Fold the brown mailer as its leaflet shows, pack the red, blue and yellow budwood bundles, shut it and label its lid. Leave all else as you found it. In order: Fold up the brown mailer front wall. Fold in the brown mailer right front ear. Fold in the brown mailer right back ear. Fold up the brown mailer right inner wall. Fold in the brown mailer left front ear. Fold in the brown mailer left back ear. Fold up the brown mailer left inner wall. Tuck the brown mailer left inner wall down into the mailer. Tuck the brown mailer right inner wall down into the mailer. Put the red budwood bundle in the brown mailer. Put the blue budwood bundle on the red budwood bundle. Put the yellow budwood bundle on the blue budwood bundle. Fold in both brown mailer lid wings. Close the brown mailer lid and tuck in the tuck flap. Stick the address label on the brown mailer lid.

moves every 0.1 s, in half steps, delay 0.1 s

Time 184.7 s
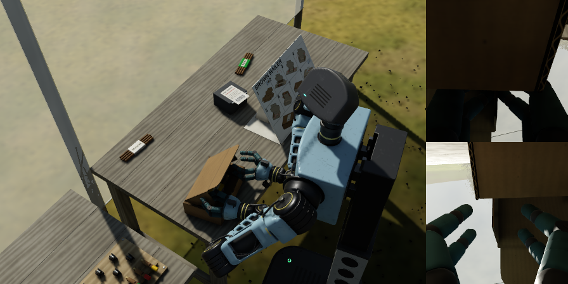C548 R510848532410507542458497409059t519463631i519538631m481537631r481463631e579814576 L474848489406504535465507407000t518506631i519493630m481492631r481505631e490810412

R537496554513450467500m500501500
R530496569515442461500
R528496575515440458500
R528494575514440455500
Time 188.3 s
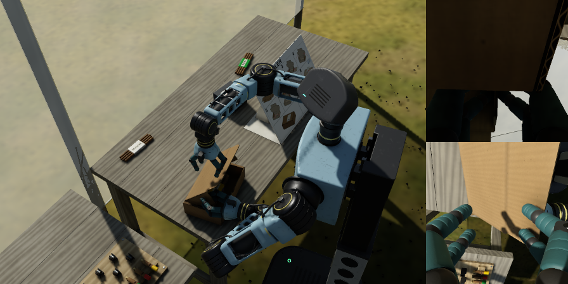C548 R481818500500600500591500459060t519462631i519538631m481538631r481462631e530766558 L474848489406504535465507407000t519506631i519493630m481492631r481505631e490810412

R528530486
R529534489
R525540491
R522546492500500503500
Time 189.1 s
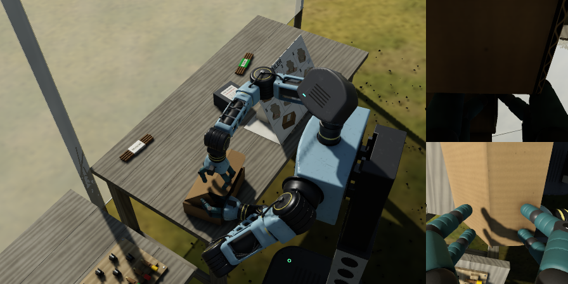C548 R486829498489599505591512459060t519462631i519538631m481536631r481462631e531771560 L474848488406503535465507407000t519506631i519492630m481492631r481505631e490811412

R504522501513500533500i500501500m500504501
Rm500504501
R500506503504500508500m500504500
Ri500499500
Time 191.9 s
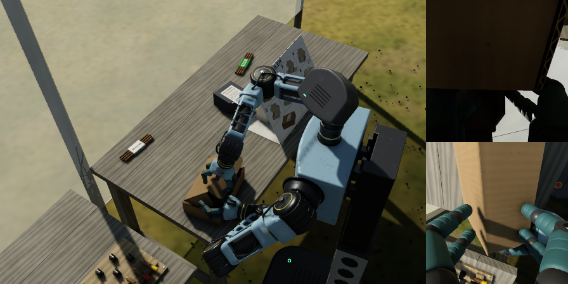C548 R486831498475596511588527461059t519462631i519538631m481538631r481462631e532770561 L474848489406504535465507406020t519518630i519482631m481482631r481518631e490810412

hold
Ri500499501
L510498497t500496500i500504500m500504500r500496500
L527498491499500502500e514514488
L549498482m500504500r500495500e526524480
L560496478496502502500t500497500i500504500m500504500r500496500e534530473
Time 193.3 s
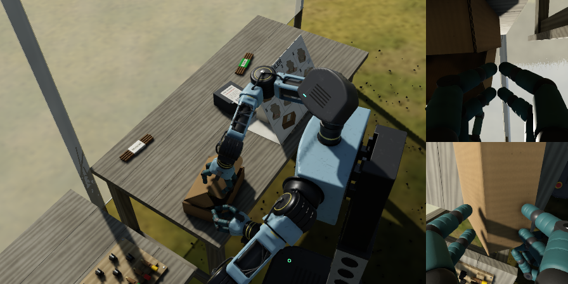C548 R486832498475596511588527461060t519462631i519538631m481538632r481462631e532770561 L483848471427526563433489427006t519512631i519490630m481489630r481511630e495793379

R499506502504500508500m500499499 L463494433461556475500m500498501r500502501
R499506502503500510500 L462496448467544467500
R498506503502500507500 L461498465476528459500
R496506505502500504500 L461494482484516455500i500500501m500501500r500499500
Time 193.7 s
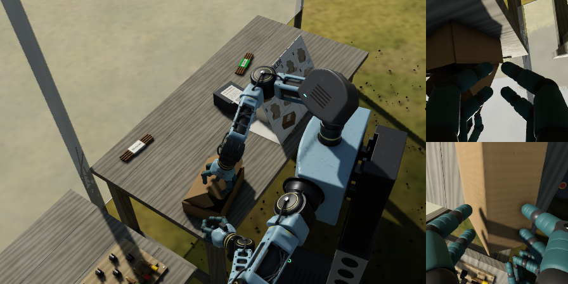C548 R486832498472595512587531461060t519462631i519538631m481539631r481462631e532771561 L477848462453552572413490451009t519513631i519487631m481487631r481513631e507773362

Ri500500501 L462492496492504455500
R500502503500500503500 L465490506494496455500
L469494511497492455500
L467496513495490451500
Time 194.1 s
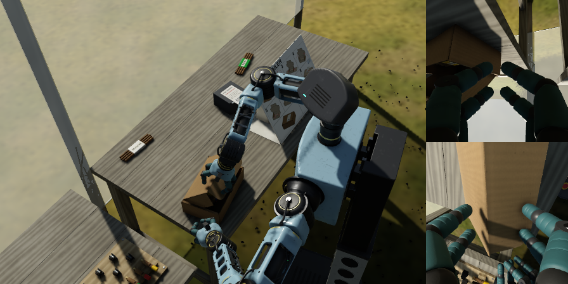C548 R485833498471595513586532461060t519462631i519539631m481538631r481462631e532771561 L470848461469566569414511451009t519513631i519487631m481488631r481512631e508771362

L466498511496490446500
Ri500499500 L463498512495488441500
Rm500500501 L457498512493488434500
L452496516492486428500
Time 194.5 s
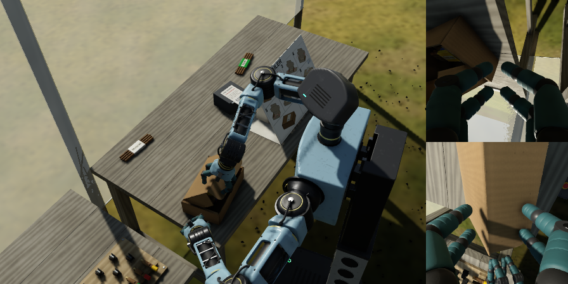C548 R485833498471595513586532461060t519462631i519539631m481538631r481462631e532771561 L463848463488576564426537444009t519513631i519487631m481488631r481512631e500772366

L449496516493486424500
L448496518493484424500
L445498518493484424500
Ri500498500 L444502527496484431500
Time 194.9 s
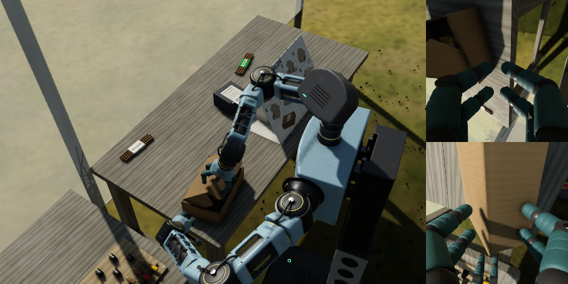C548 R485833498471595513586532461060t519462631i519539631m481538631r481462631e532771561 L454848465519577561454561436009t519513631i519487631m481488631r481512631e489774378

Rm500500499 L436512549499486446500
L432524571502490468500
L434534591505494494500
L447540601507496511500
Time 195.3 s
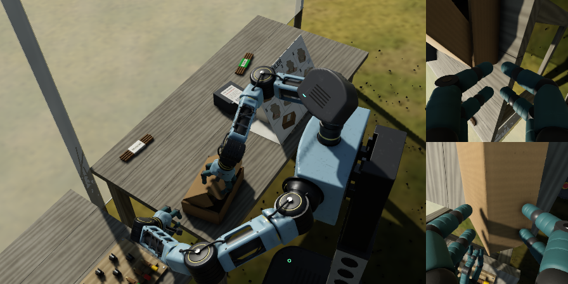C548 R485833498471595513586532461060t519462631i519539631m481538631r481462631e532771561 L442852478533570563473571435009t519513631i519487631m481488631r481512631e479781397

L472542605
L497540604
L520536602497498500500
L535532595495498494500e499520580
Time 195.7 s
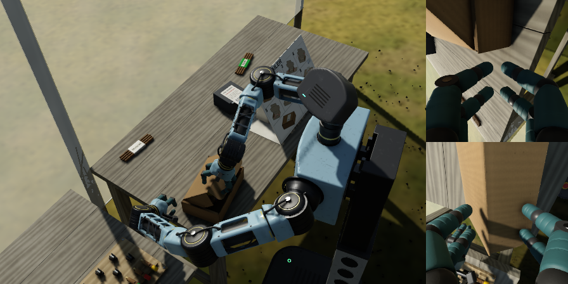C548 R485833498471595513586532461060t519462631i519539631m481538630r481462631e532771561 L442859496531570564472571436009t519513631i519487631m481488631r481512631e477788413

Ri500497500 L545530583493498489500e501516574
L545524566493498487500
L542516540493498487500
L532510520494498488500
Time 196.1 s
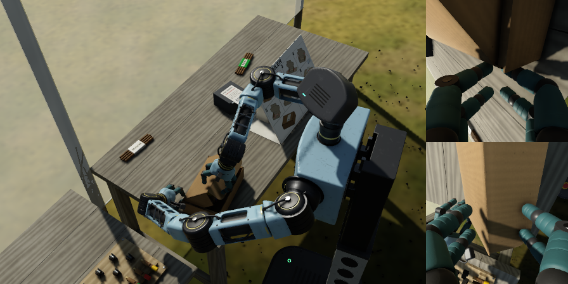C548 R485833498471595513586532461060t519462631i519539631m481538630r481462631e532770560 L449863506536570561478570432009t519513631i519487631m481488631r481512631e478790424

L522504507t499499500
Rm500500501 L513502503498500496500
Rm500499501
hold
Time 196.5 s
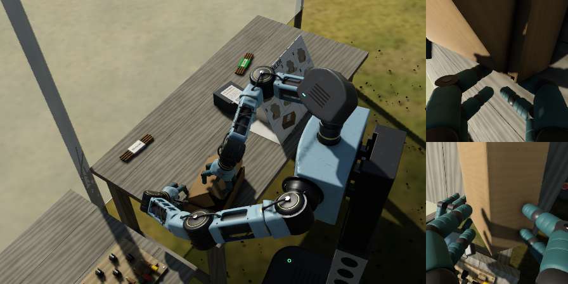C548 R485833498471595513587532461061t519462631i519539631m481539631r481462631e532770561 L450864507538570560480570431008t518512631i519487631m481488631r481512631e478791425

hold
R498512509i500496500 Lt501499500
R495522514i500496501m500498500
R493532515
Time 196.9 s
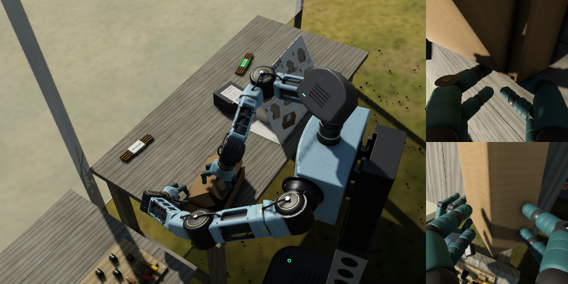C548 R485834499471595513587532461060t519462631i519538631m481539631r481462631e532771561 L450864507538570560480570431008t518512631i519487631m481488631r481512631e478791425

R493536512
R495540509502500504500 Lt501500501
R499542504i500497500m500498500
R504540501504500508500
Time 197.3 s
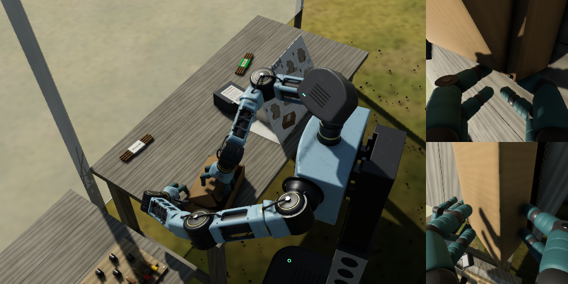C548 R484840500470594513586533461059t519462631i519537632m481538631r481462631e532774561 L451864507538570560480570431008t519512631i519487631m481488631r481512631e478791425

R508538499504500511500
R512534497506500512500
R514530495504500511500
R514528495503500510500i500498499 Lt500501499
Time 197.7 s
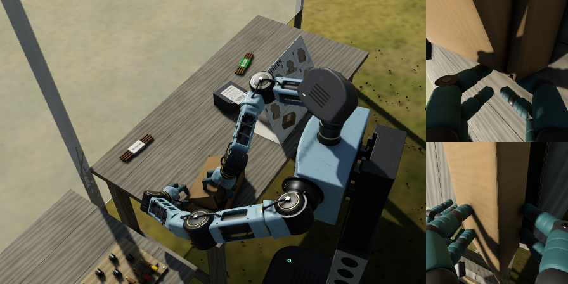C548 R485846500465592516584539462059t519462631i519537632m481538631r481462631e532777560 L450864507538570560480570431008t519512632i519487631m481488631r481512631e478791425

R514528495502498507500
R510522497498498499500i500498499
R503516500496500492500
Rt500502501r500502500 L502498497
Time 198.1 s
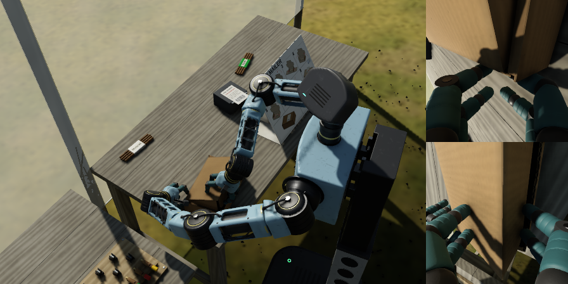C548 R487850499463592516584540463062t519461631i519538631m481539631r481461631e532779559 L451864507538570560480570431008t519512631i519487631m481488631r481512631e478791425

hold
Ri500497500m500496500r500502500
hold
Rt500502500r500502500 Lt500500501
Rm500495500
R502502504495498491500
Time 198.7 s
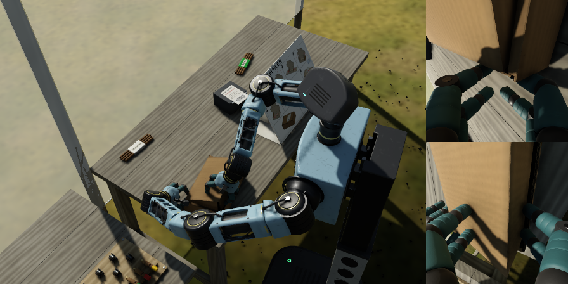C548 R487850499465592516584538462061t519462631i519539631m481539631r481461631e532779559 L451864507538570560480570431008t518512631i519487631m481488631r481512631e478791425

R508500506490498477500r500502501
R511500506484498465500i500496500m500495500
R510504503484498459500m500495500r500503501
R512508501484498462500t500502500
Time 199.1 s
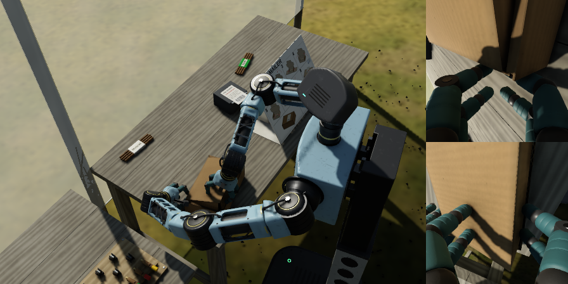C548 R488850499483598508590519462058t519462631i519536631m481536631r481461631e533779561 L451864507538570560480570431008t519512632i519487631m481488631r481512631e478791425

R510512500486500469500i500501500m500498500
R510514500490500477500m500502500
R508516499492500484500t500502500m500503500
R508518499i500502500r500504500
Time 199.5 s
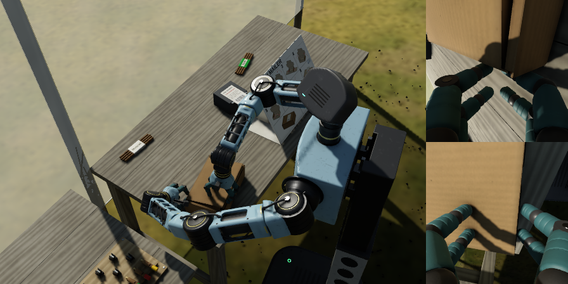C548 R489852499495600502592506461058t519462631i519537631m481536631r481461632e533781560 L451864507538570560480570431008t519512632i519487631m481488631r481512631e478791424

R507520498496500492500
R506518499r500505499
hold
Rt500499500
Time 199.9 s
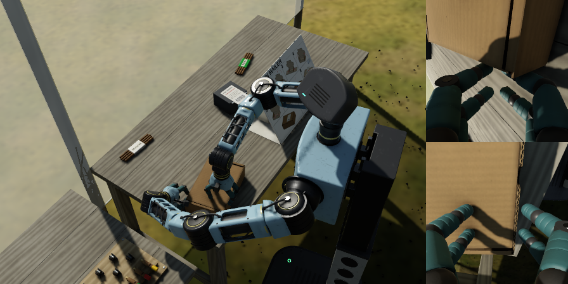C548 R490855499497600501592503461059t519463631i519538631m481538631r481463631e533783560 L451864507538570560480570431008t519512632i519487631m481488631r481512631e478791424

hold
R503498500t500499500
R503486500
R503470500t500499500r500501500
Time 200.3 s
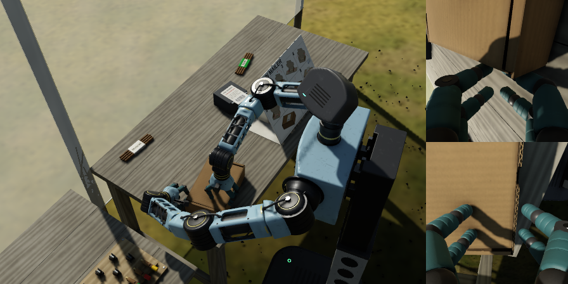C548 R490854499498600501592502461060t518462631i519538631m481538631r481465631e533783560 L451864507538570560480570431008t519512632i519487631m481488631r481512631e478791424

R502454501r500498500
R503456500r500497500
hold
R502488501
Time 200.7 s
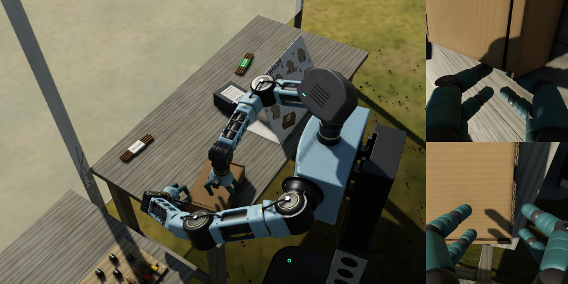C548 R490847499498600501592502461060t518462631i519538631m481538631r481463631e533780561 L451864507538570560480570431008t519512632i519487631m481488631r481512631e478791424

hold
hold
hold
R515466517494512498500t500506500i500495500m500495500r500505500 L487474497500496500500t500505499i500495499m500495500r500505500
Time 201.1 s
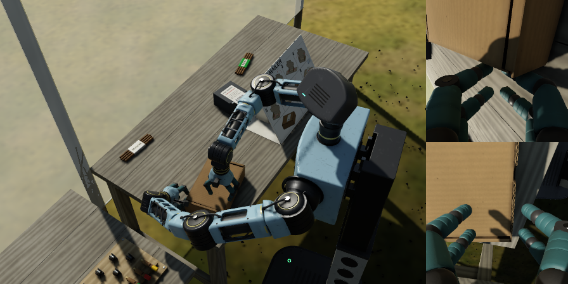C548 R490847499498600501592502461060t518462631i519538631m481538631r481463631e533780561 L450864507538570560480570431008t519512632i519487631m481488631r481512631e478791424

R527436536490528497500t500510500 L472448491499494502500t500509499i500492499m500491500r500509500
R544430564481546495500t500505500i500495500 L467416474i500492500
R555446583476558494500t500505500i500495500m500495500r500505500 L474400462497498508500t500505500e483438446
R563460595473566492500t500503500i500495500m500495500r500505500 L481410460486502525500
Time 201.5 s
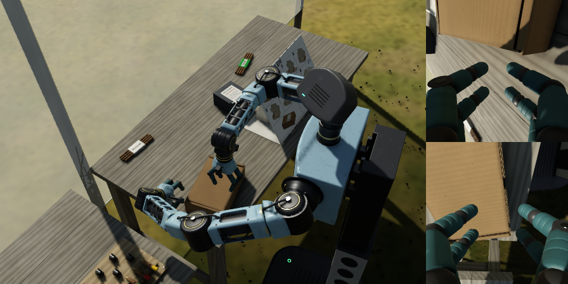C548 R496837507499600492581496441048t518469631i519533631m481533631r481467631e542777574 L445852503535571561481569430024t519520631i519480631m481480631r481520631e476784419

R566466597472570491500i500495500m500495500r500505500 L487432467475506542500
R567466600472570491500t500506499i500491499m500491498r500509499e632494590 L493458479468510554500
R567466600472570491500t500501500i500498500m500498500r500502500e645488580 L496474489468512561500
R567468600472570491500e656484566 L498482496469516562500
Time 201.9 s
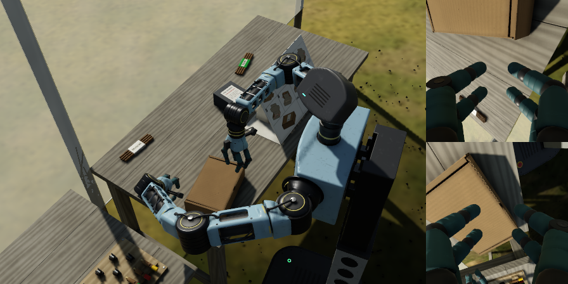C548 R508831526495596473546478414037t518474631i519526631m481526631r481474630e565777590 L442843498511589545457545421025t519521631i519479631m481479631r481521631e474770412

R568468598472570491500e660478548 L500486497472522562500
R568468598472570491500 L501488498472526562500
R568468596473570492500t500499500 L504488498473528560500
R568468596472570494500 L506488499475532559500
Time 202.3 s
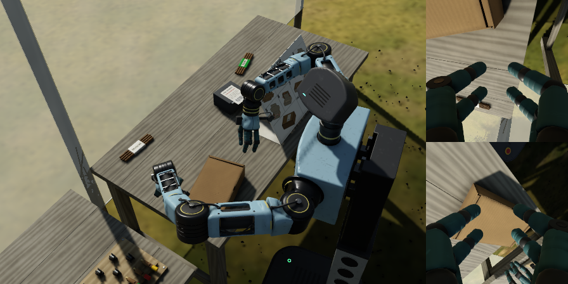C548 R520825543485591461506462408040t518472631i519528631m481528631r481473631e593772596 L442841498482594531435512425025t519521631i519479631m481479631r481521631e474759414

R568468596471570492500 L509490502477534558500e501472521
R565466596471570492500 L510490503477538558500e501480521
R566466594472570491500 L514490505480540558500e499500514
R564468593473570492500 L515490507481540556500e498508509
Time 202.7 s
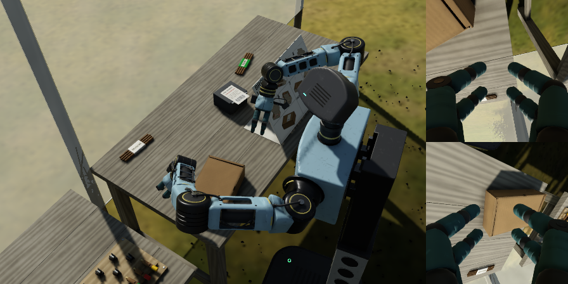C548 R531819559471584455467447422040t518472631i519528631m481528631r481473631e620765591 L443840499457586526421478443025t519521631i519479631m481479631r481521631e474755417

R561470588473566492500 L518492509484542556500
R543478562481546495500 L520492510484544556500e498516503
L521492512487544556500e497526498
L526494512490546555500e496538492
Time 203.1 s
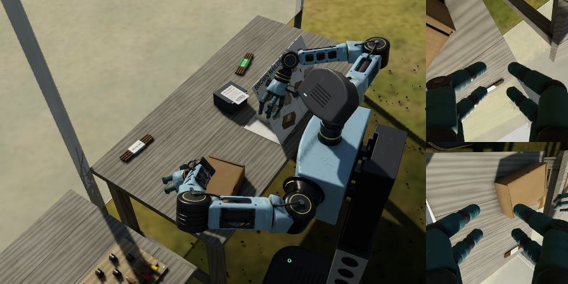C548 R538816569461580455448441438040t518472631i519528631m481528631r481473631e634761582 L445838500440573531421450464025t519521631i519479631m481479631r481521631e474758418

L526492515493546555500e497544485
R501500496501500498500 L531492516497548553500e499550479
Re499506502 L533492516499550553500e502554471
R502498497 L536492518502552552500e505558464
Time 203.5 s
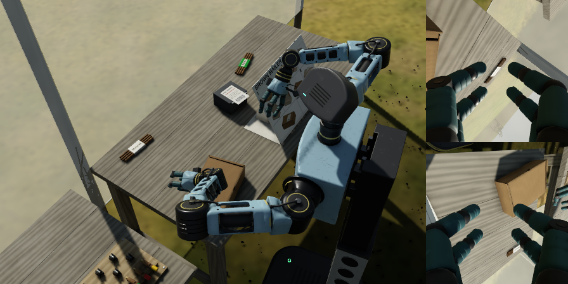C548 R538816569462581455447441439040t518472631i519528631m481528631r481473631e634761582 L451836505431551551437423490025t519521631i519479631m481479631r481521631e473766415

L538492519506552551500e510564455
L540494521509554547500e513558454
L540494524510556546500e516554454
L542494525512558543500e517546455
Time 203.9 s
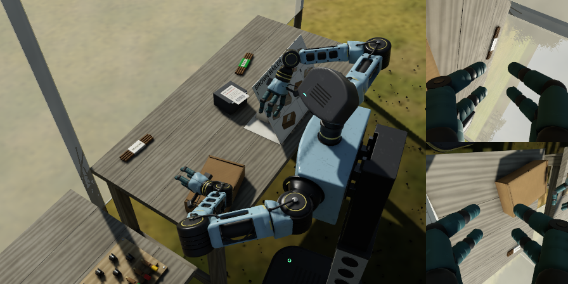C548 R538816569462581455447441439040t518472631i519528631m481528631r481473631e634761582 L458835510440529574459409503025t519521631i519479631m481479631r481521631e475776407

L543494526514560541500
L545496527515562537500
L545496527514560534500
L532500517508544522500
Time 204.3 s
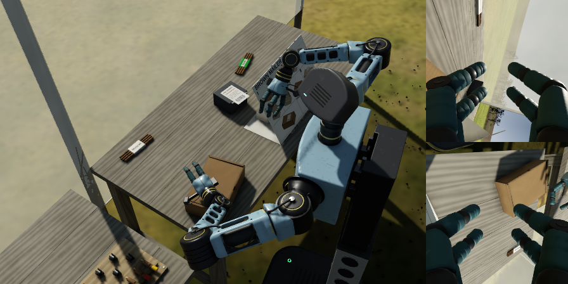C548 R538816569462581455447441439040t518472631i519528631m481528631r481473631e634761582 L466833515465511593481402504025t519521631i519479631m481479631r481521631e477781403

hold
hold
hold
hold
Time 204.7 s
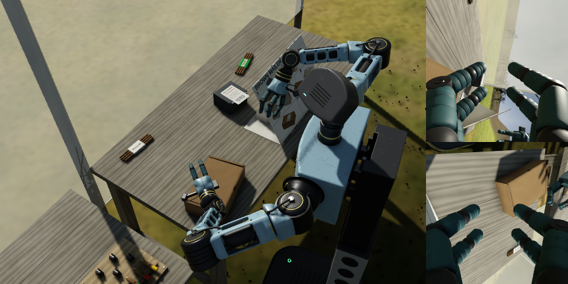C548 R538816569462581455447441439040t518472631i519528631m481528631r481473631e634761582 L467833516471509595484401505025t519521631i519479631m481479631r481521631e477782403

hold
hold
hold
R501498496 L501498496
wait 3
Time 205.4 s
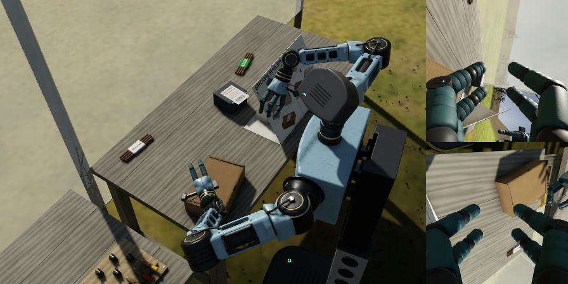C548 R538816569462581455447441439040t518472631i519528631m481528631r481473631e634761582 L467833515471509595484401505025t519521631i519479631m481479631r481521631e477781402

L501500498 B500500499
B502497492
B506491479
B511484464
L501500506499500502500 B514477451
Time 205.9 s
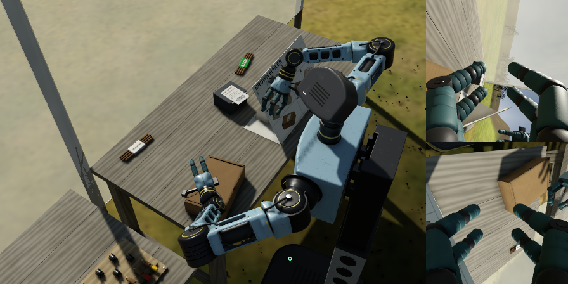C548 R545815577458581459443441443040t518472631i519528631m481528631r481473631e640761584 L470833529479509597485401506025t519521631i519479631m481479631r481521631e473782413

B517473441
B518470434
B519468430
B519468430
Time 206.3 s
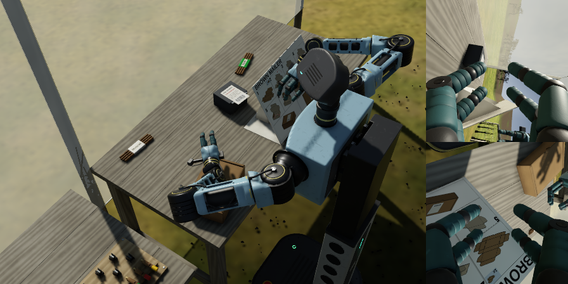C548 R564816597452581466433441454040t518472631i519528631m481528631r481473631e661761585 L482833563496509599486401509025t519521631i519479631m481479631r481521631e464781451

B518470433
B516473439
B514477449
B511483461
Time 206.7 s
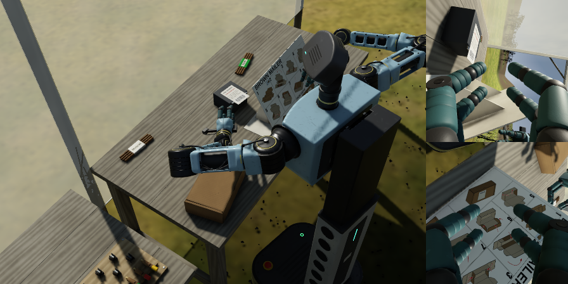C548 R590816614446581477426441469040t518472631i519528631m481528631r481473631e680761582 L503833597516510598489401512025t519521631i519479631m481479631r481521631e462781487

B507490475
hold
hold
hold
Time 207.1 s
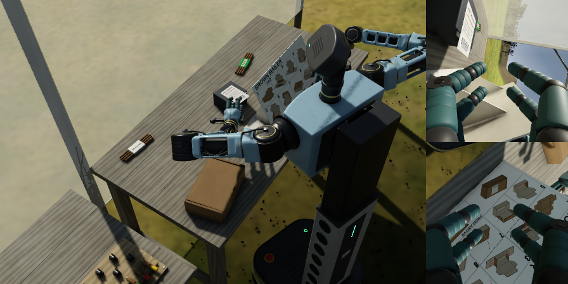C548 R593815614445581478425441470040t518472631i519528631m481528631r481473631e685761581 L506833600519509598489401511025t519521631i519479631m481479631r481521631e462781496

hold
hold
L514530521
L523560536
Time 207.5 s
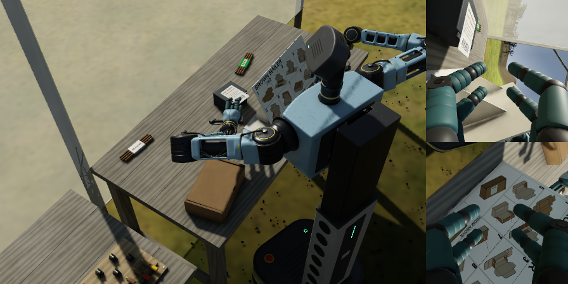C548 R594816615445581478425441471040t518472631i519528631m481528631r481473631e685761581 L507834601519509598489401512025t519521631i519479631m481479631r481521631e463782497

L526586548
L522594550
L521588552500500500500e553558569
L521572552
